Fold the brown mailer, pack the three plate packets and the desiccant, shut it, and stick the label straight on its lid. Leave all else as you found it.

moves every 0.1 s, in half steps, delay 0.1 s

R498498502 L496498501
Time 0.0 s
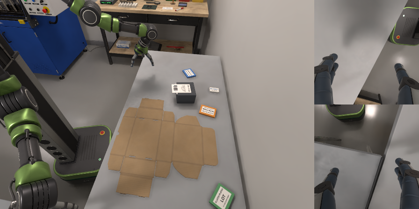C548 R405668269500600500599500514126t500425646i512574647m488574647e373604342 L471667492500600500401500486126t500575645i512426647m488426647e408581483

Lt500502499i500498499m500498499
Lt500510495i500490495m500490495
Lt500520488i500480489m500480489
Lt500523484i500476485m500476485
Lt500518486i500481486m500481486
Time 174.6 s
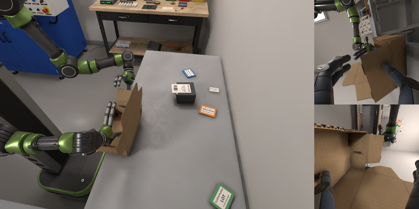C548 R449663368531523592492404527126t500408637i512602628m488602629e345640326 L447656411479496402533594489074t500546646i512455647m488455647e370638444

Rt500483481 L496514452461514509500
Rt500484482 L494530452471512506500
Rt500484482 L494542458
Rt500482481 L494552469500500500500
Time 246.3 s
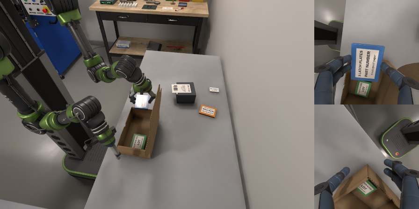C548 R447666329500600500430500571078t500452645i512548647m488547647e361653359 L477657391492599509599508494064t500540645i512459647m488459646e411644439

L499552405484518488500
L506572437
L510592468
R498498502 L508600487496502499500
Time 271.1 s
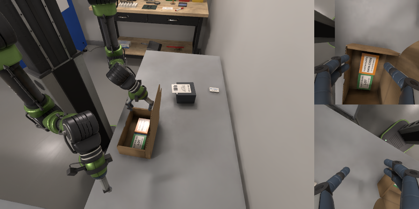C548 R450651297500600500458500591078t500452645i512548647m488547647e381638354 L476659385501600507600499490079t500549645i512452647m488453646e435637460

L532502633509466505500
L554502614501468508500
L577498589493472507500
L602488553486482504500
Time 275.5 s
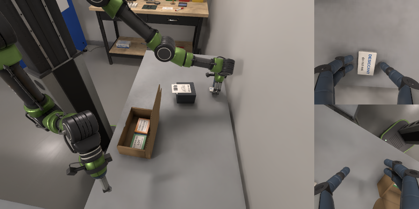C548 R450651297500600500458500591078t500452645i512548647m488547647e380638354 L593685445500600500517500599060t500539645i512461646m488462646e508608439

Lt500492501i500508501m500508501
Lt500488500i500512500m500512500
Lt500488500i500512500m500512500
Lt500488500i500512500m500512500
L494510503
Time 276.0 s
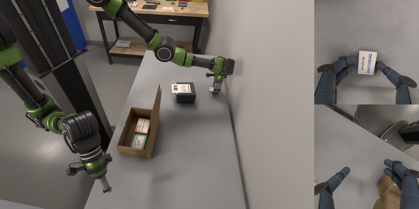C548 R450651297500600500458500591078t500452645i512548647m488547647e380638354 L594684445500600500517500599044t500531645i512469646m488470647e508608439

Lt500494499i500504499m500504499
Lt500490497i500507498m500508498
Lt500486495i500510497m500511497
hold
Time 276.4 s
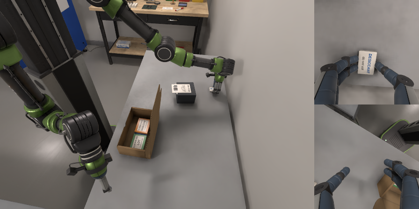C548 R450651297500600500458500591078t500452645i512548647m488547647e380638354 L594684445500600500516500599036t500527645i512474646m488474646e508608439

Lt500486496i500511497m500512497
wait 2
L494498503
L494484501
L491458493499502504500
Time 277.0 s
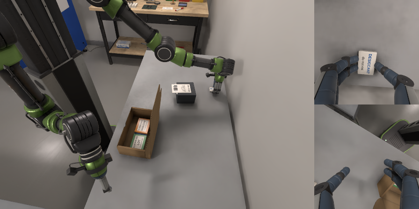C548 R450651297500600500458500591078t500452645i512548647m488547647e380638354 L594685445500600500517500599035t500526645i512474646m488474646e508608439

L489430479495504507500
L480410454490508513500
L472404429484514518500
L469404407483520521500
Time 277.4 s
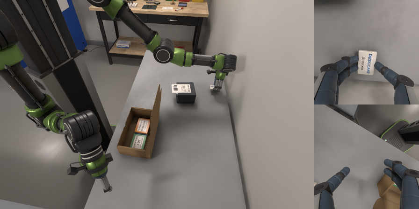C548 R451651297500600500458500591078t500452645i512548647m488547647e380638354 L592677442497600498518503598035t500526645i512474646m488474646e505610438

L471408393480526519500
L472410385480528515500
L474412380479532511500
L472414379481534507500
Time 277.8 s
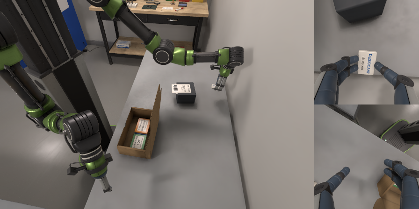C548 R451651297500600500458500591078t500452645i512548647m488547647e380638354 L588662427486598489529515595035t500526645i512474646m488474646e506609434

L470416379482536504500
L465418378484536502500
L461420376484538498500
L457422377483538496500
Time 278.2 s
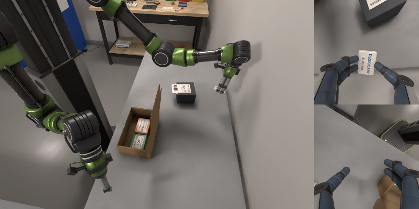C548 R450651297500600500458500591078t500452645i512548647m488547647e380638354 L584649407481597483546524586035t500526645i512474646m488474646e505608427

L453426377483540494500
L449428378485540494500
L444430380485540492500
L438430381487540490500
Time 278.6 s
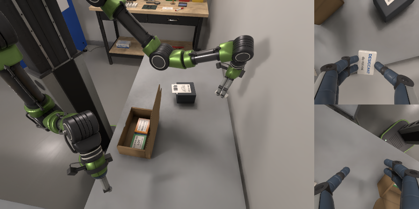C548 R451651297500600500458500591078t500452645i512548647m488547647e380638354 L577637387479596479563529572035t500526645i512474646m488474646e503607420

L432432384486540488500
L426436385486540488500
L422438387486540486500
L417440390486540486500
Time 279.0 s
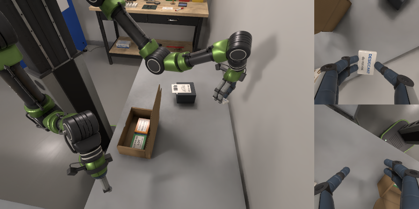C548 R450651297500600500458500591078t500452645i512548647m488547647e380638354 L567626368480595477579529554035t500526645i512474646m488474646e498608412

L411442393486540486500
L403446396486540486500
L398448401486540484500
L392452406484540484500
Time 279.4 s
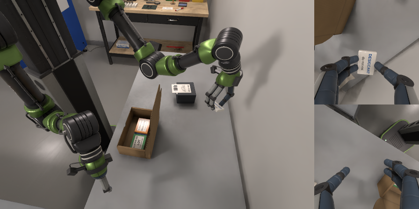C548 R450651297500600500458500591078t500452645i512548647m488547647e380638354 L554617351483595474591525533035t500526645i512474646m488474646e492609405

L389454410484540484500
L384458415484538484500
L378462420486536484500
L373468426486536484500
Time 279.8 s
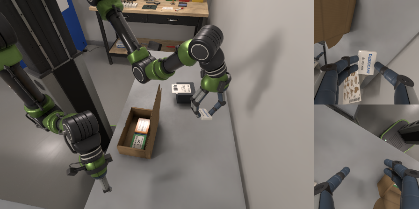C548 R450651297500600500458500591078t500452645i512548647m488547647e380638354 L537610336485594470598518510035t500526645i512474646m488474646e484611399

L368472433486536484500
L365478441486534486500
L362484448486534486500
L357498457488532487500
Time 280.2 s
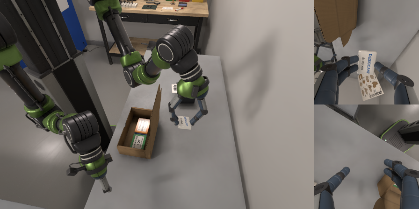C548 R450651296500600500458500591078t500452645i512548647m488547647e380638354 L517605324488593465599509490035t500526645i512474646m488474646e473614395

L356508467490530487500
L356526479492526489500
L362542492497522490500
L372562509501516492500
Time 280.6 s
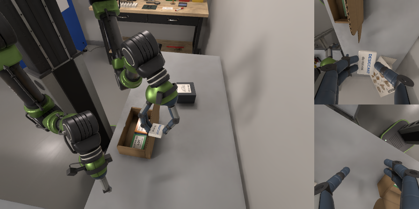C548 R450651296500600500458500591078t500452645i512548647m488547647e380638354 L494606317489592462596501474035t500526645i512474646m488474646e461619396

L388580523507512493500
L410600538515506494500
L430614552520500495500
L452622563526494497500
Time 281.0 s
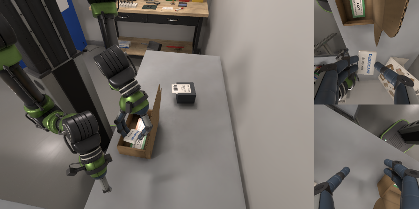C548 R450651296500600500458500591078t500452645i512548647m488547647e380638354 L476618319490593465594497466035t500526645i512474646m488474646e450627404

L469624571528490496500
L484622579529486494500
L495622583531484494500
L504618586531482494500
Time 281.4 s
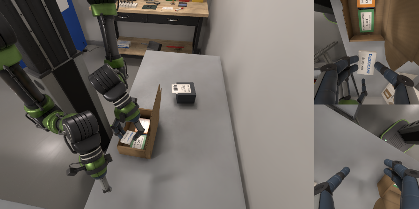C548 R450651296500600500458500591078t500452645i512548647m488547647e380638354 L469637330494598479595500470035t500526645i512474646m488474646e444632417

L509614585531484494500
L514612573526486495500
L517612554520490495500
L516612532512494496500
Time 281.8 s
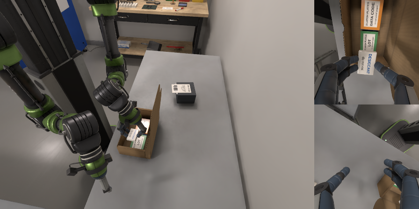C548 R450651297500600500458500591078t500452645i512548647m488547647e380638354 L471656343498600495598501479035t500526645i512474646m488474646e442636427

L512610517
L507596507
L503580504
L501554504
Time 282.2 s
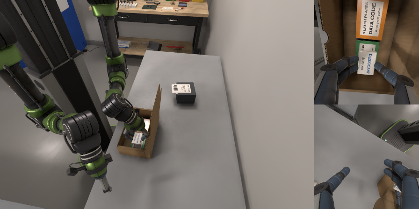C548 R450651297500600500458500591078t500452645i512548647m488547647e380638354 L473674347500600500598500481035t500526645i512474646m488474646e442637433

L498534502
L498516502
hold
hold
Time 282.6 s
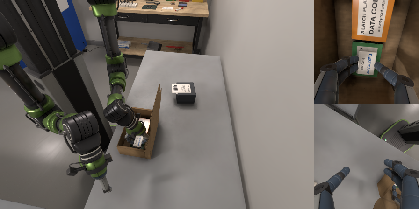C548 R450651297500600500458500591078t500452645i512548647m488547647e380638354 L473681347500600500598500482035t500526645i512474646m488474646e441637434

hold
L500502502t500493499i500505499m500506499
Lt500499500i500501500m500501500
Lt500501500i500498500m500498500
Lt500503500i500497500m500497500
Lt500504500i500496500m500496500
Lt500505500i500495500m500495500
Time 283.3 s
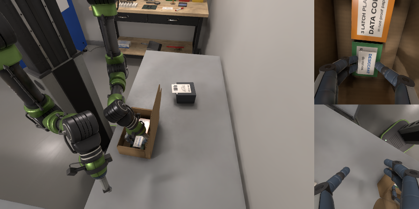C548 R450651297500600500458500591078t500452645i512548647m488547647e380638354 L473681347500600500598500481039t500528645i512472646m488472646e441637434

Lt500506500i500494500m500494500
Lt500506501i500494501
Lt500503501i500495501m500495501
Lt500500501i500495501m500496501
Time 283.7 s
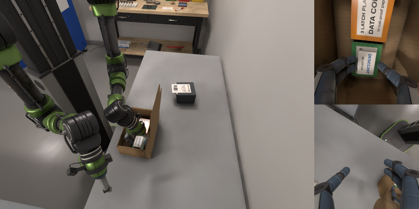C548 R450651297500600500458500591078t500452645i512548647m488547647e381638354 L473681347500600500598500481049t500535645i512468646m488468646e441637434

L498490502t500499500
L496470503m500497501
L496438503i500498501m500498501
L492404503i500502500m500501500
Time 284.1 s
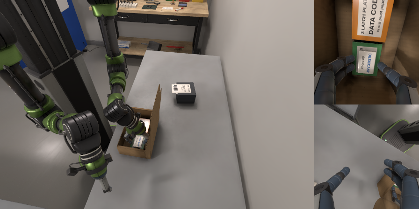C548 R450651297500600500458500591078t500452645i512548647m488547647e380638354 L473679347500600500598500481052t500534646i512464647m488465647e441637434

L488392504i500503500m500503500
L486398504
L486426504
L490456503
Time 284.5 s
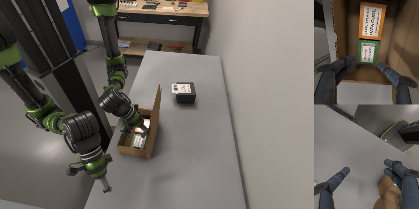C548 R450651297500600500458500591078t500452645i512548647m488547647e380638354 L472663347500600500598500481050t500534646i512466647m488467647e442636432

hold
hold
hold
hold
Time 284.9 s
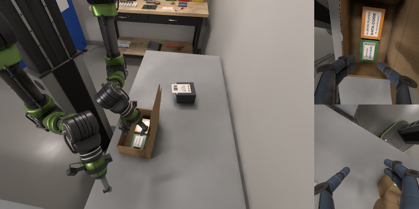C548 R450651297500600500458500591078t500452645i512548647m488547647e380638354 L471660347500600500598500481050t500534646i512467647m488467647e442636430

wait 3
L501500504
hold
hold
L497496508498496502500
L492494513497492504500
L487490524493488511500
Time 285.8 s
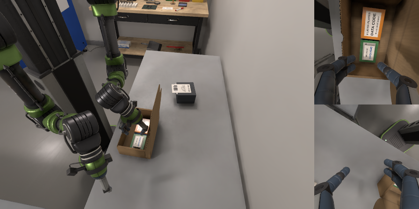C548 R450651296500600500458500591078t500452645i512548647m488547647e380638354 L471660348499600500598501482050t500534646i512467647m488467647e442636430

L482486531490484513500
L482486531490484513500
L485488526491486511500
L490492517
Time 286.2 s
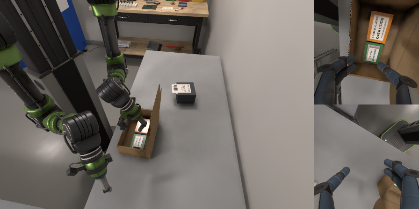C548 R450651297500600500458500591078t500452645i512548647m488547647e380638354 L468658352493600494599506490050t500534646i512467647m488467647e441637434

hold
L497498504500498502500
hold
hold
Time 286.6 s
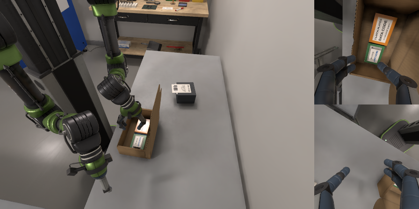C548 R450651297500600500458500591078t500452645i512548647m488547647e380638354 L467657353491599493599509493050t500534646i512467647m488467647e441637435

hold
R498494502 L498496502
R498482502e500484500 L498484502e500484500
R498464502e500466500 L498464502e500466500
R498444502e502450498 L498444502e500450498
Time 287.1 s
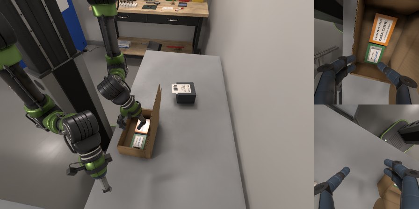C548 R450651297500600500458500591078t500452645i512548647m488547647e381637354 L467657353491599493599509493050t500534646i512467647m488467647e441637435

R498432502e505444495 L498432502e501444496
R498434502e506444497 L498434502e501442496
R500436502e504444497 L500436502e502442498
R500442502e502442500 L500442502e500442500
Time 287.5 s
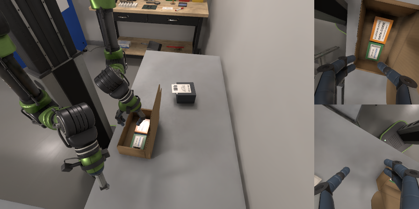C548 R450641297500600500458500591078t500452645i512548647m488547647e381629354 L467647353491599493599509493050t500534646i512467647m488467647e441629434

R500444502e500442500 L500444502e500442502
R498454502e495442505 L498454502e499444506
R498470502e493458505 L498470502e499458506
hold
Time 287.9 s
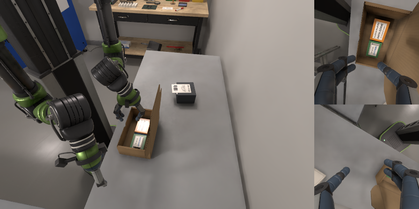C548 R450633296500600500458500591078t500452645i512548647m488547647e381620354 L468638353491599493599509493050t500534646i512467647m488467647e441619434

R498494502
hold
hold
B498498502
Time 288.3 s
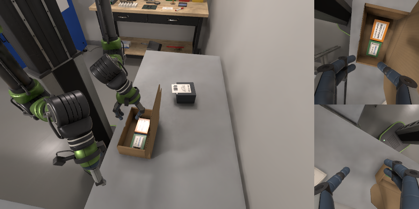C548 R450631296500600500458500591078t500452645i512548647m488547647e380617354 L467637353491599493599509493050t500534646i512467647m488467647e441616435

B492491510
B483481522
B475470535
B467461544
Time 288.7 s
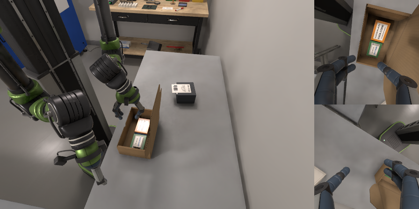C548 R451631297499600500456500590078t500452645i512548647m488547647e377617352 L466637354490599493599510496050t500534646i512467647m488467647e436616435

B462454551
R494500497 B459451555
B459450557
B460453555
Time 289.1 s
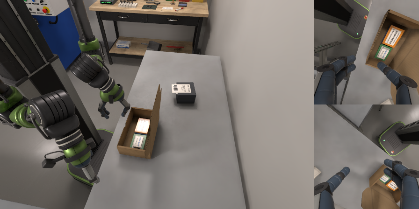C548 R442630297500600500444500583078t500452645i512548647m488547647e364617342 L450636356492599491599509510050t500534646i512467647m488467647e411616432

B465457549
B471465540
B478474530
B487486518
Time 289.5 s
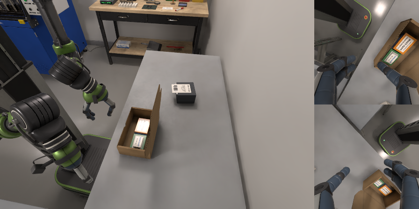C548 R436631296500600500433500574078t500452645i512548647m488547647e353617330 L435637355493599491597509523050t500534646i512467647m488467647e386616425

hold
hold
hold
hold
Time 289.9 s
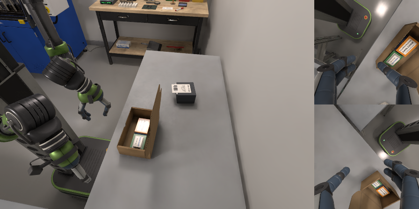C548 R435631296500600500430500572078t500452645i512548647m488547647e351617327 L433637355494599490596509527050t500534646i512467647m488467647e381616424

hold
hold
hold
hold
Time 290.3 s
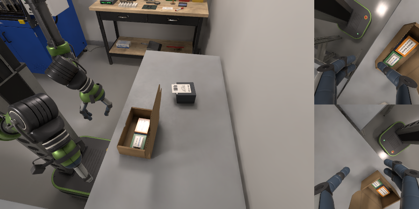C548 R436631296500600500431500572078t500452645i512548647m488547647e351617327 L433637355493599490596509526050t500534646i512467647m488467647e381616424

hold
Rt500504500i500497500m500497500 L504502503496496503500
R503500504t500512500i500489500m500488500 L506504501495490505500
R503500504502498498500t500513500i500488500m500488500 L512510500489482512500
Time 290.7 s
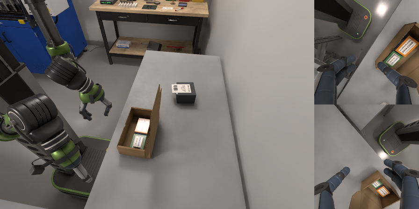C548 R436631296500600500431500572077t500453645i512547647m488547647e351617327 L433637355493599490596509527050t500534646i512467647m488467647e381616424

R506500503504498497500t500511500i500488500m500488500 L518514502484474516500
R511502505506496497500t500505500i500495500m500495500 L527516502480468519500
R515502506505496495500t500503500i500495500m500495500 L531516506479464521500
R519504508505496495500t500505499i500496499m500496499 L531516508477462521500
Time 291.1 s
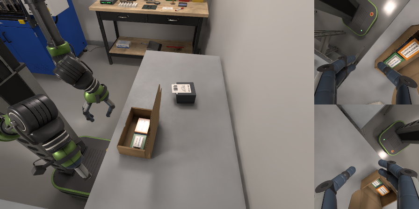C548 R437631297501600502430499571051t500466645i512535647m488534647e351617327 L436639355488598482591519537050t500534646i512467647m488467647e382616424

R521504509507496495500t500501500i500497500m500498500 L532514510477460521500
R523504509507494495500t500505499i500496499m500496499 L530512512477460521500
R525504509509494493500t500499500i500499500m500500501 L530512514479460521500
R528504510509494493500 L528510516479460523500
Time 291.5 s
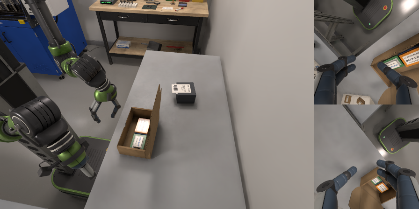C548 R441632298503600505428498569044t500469645i512531646m488531646e353617327 L441641356482592467578534552050t500534646i512467647m488467647e384616425

R532504510511494490500t500498501m500501500 L529508518481460523500
R532504510511494490500t500499501i500501500 L531506520481460523500
R532504510511492490500 L531504522481460521500
R530502512511492490500 L531504522479460521500
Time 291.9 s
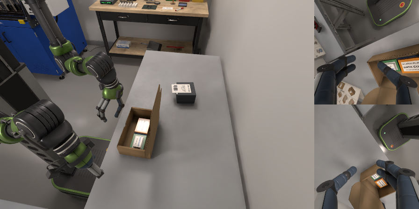C548 R446633299507599511426498567045t500468645i512530646m488531646e355617326 L446643358479585452560550562050t500534646i512467647m488467647e385616426

R530502512511494490500 L530502524479460521500
R530500510513494490500 L531500524481460521500
R530500510513494490500 L532498526481460521500
R530500510513494492500 L532498526481460521500
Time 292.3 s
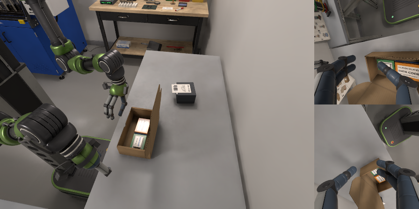C548 R451633301511598517423498564045t500468646i512531646m488531646e357617325 L451643361482577439539563567050t500534646i512467647m488467647e385616428

R530500510511496492500 L532496528481460521500
R530498510511496490500 L534496528481460521500
R529496508511496490500 L534494530481460521500
R529496508511496490500 L536492529481460523500
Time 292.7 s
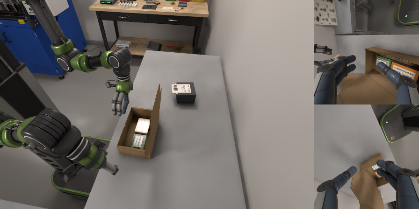C548 R456634303515596524421497561045t500468646i512531646m488531646e360617324 L457643365488568428517573566050t500534646i512467647m488467647e386617430

R527496508511496490500 L537492531481460523500
R527496508513496490500 L539490533479460521500
R527494508513496490500 L539490533479460521500
R527492508513496490500 L539488535479460521500
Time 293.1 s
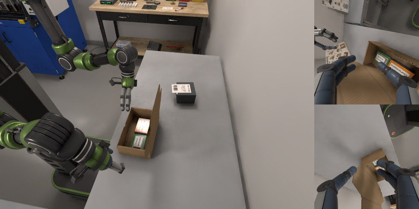C548 R461633304519593530420497559045t500468646i512531646m488531646e362617324 L463641369497559419493581559050t500534646i512467647m488467647e386616431

R525492509511496490500 L539488537481460523500
R525494507511496490500 L542486539481460523500
R525492507511496490500 L544486539481460521500
R525492505513498490500 L546486540479460521500
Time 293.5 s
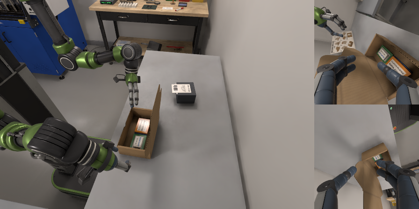C548 R466632305523590537418497557045t500468646i512531646m488531646e365617323 L470639374509550414471584546050t500534646i512467647m488467647e387616432

R527490504513498490500 L546486540479460521500
R525488505513498490500 L548484544479460523500
R525488505513498490500 L548482544479460523500
R523488505513498490500 L551482546479460523500
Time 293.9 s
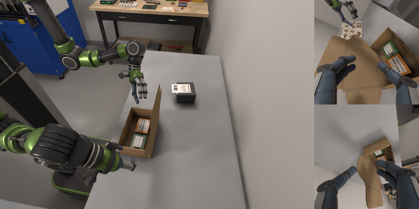C548 R470631306527586543417498556045t500468646i512531646m488531646e367616321 L478637381523542412453584527050t500534646i512467647m488467647e389616433

R523488505511498488500 L551482548479462523500
R521490503511498490500 L551482550479462523500
R519490504509498491500 L551480552477462523500
R516490502509498493500 L554480553477462523500
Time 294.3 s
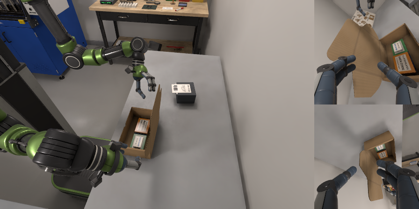C548 R474629307530582549416498555045t500468646i512531646m488531646e369616320 L486634388537536414439579506050t500534646i512467647m488467647e392616435

R514490502507498495500 L554480555477462523500
R510492503505500495500 L554480555477464523500
R508494501505500495500 L552480554479466523500
R504494501 L544482544482472519500
